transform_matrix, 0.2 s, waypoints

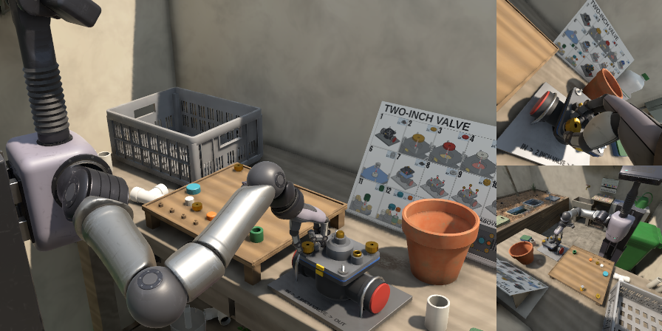R 428 -336 122, 0 1 -100, 100 -9 0, 21, tips 13 22 105, 20 55 105, 6 56 106, -8 34 56. Base. Camera -179 -1133 768, 47 78 -42, 85 -53 -4
matrix: 0.094 0.996 0.000 0.428 0.996 -0.094 0.005 -0.336 0.005 -0.001 -1.000 0.122; gripper: 0.021; thumb: 0.013 0.022 0.105; index: 0.020 0.055 0.105; middle: 0.006 0.056 0.106; ring: -0.008 0.034 0.056
base: 0.000 0.000 0.000

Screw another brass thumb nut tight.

matrix: 0.405 0.914 0.001 0.428 0.914 -0.405 0.006 -0.335 0.006 -0.001 -1.000 0.122; gripper: 0.005; thumb: 0.013 0.033 0.102; index: 0.019 0.051 0.104; middle: 0.005 0.052 0.104; ring: -0.008 0.034 0.054
